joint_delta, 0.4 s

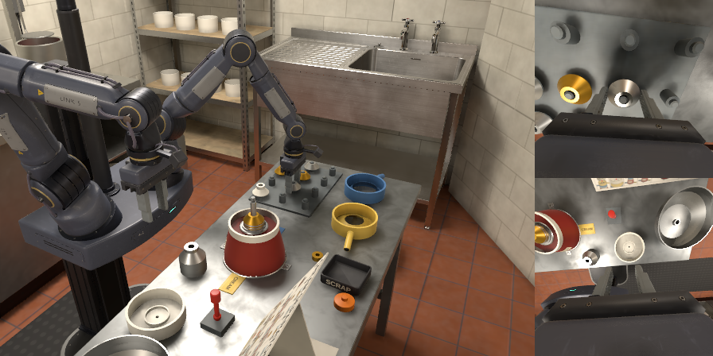R joints 3 6 14 100 -21 78 16, 402 -229 316, 0 0 -100, 1 -100 0, 40. L joints 11 39 -29 100 3 33 -36, 420 431 31, 0 0 -100, 1 -100 0, 57. Torso joints 494. Base. Camera 977 -809 839, -41 77 -50, 88 47 -1

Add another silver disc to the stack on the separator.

L426441469519474554548495 B500500500
